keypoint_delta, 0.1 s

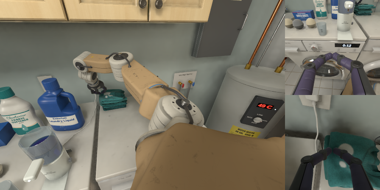R -285 397 674, -7 80 60, 95 -13 28, 2, tips 0 -9 146, 0 9 146. L -311 439 -38, -32 41 85, 93 0 36, 0, tips 0 7 145, 0 -7 146. Base. Head -75 32. Camera 500, 0 52 85, 100 0 0

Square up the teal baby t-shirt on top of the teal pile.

R501497501490502498509498505t500496500i500504500 L500500500500500500500500500t500497499i500503498 B500500500
